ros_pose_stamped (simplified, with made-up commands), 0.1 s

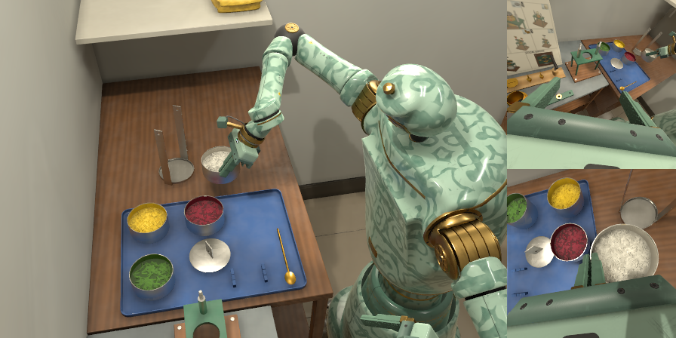R 516 -239 127, 57 1 -82, 1 -100 -1, 3. L 390 404 305, 62 -56 -55, -62 -78 8, 110. Base. Camera 623 749 1112, -13 -70 -70, -98 20 -2
right_pose: {position: {x: 0.5159, y: -0.2388, z: 0.1267}, orientation: {x: -0.955, y: -0.003, z: -0.297, w: 0.005}}
right_gripper: {position: 0.0030}
left_pose: {position: {x: 0.3900, y: 0.4036, z: 0.3047}, orientation: {x: 0.836, y: -0.274, z: 0.436, w: 0.192}}
left_gripper: {position: 0.1100}
base: {forward: 0.0000, left: 0.0000, turn_left: 0.000}

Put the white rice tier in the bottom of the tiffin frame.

right_pose: {position: {x: 0.5228, y: -0.2635, z: 0.1133}, orientation: {x: -0.952, y: -0.075, z: -0.295, w: 0.023}}
right_gripper: {position: 0.0002}
left_pose: {position: {x: 0.3898, y: 0.4035, z: 0.3048}, orientation: {x: 0.836, y: -0.274, z: 0.436, w: 0.192}}
